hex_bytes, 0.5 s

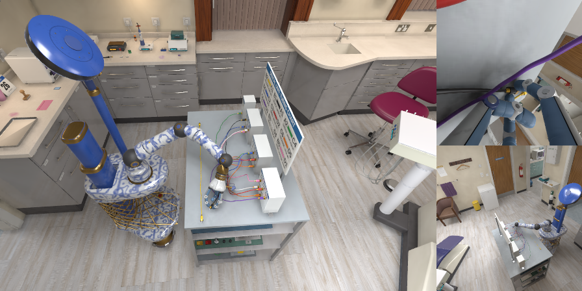R -17 1061 501, -28 70 -66, -27 -71 -65, 26, tips 0 28 102, 14 10 147, -15 9 147. Base. Camera 1968, 1 75 66, 100 -2 0

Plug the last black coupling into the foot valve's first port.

800800800800800800F6D80080080074279E7918B47B67AC800800800
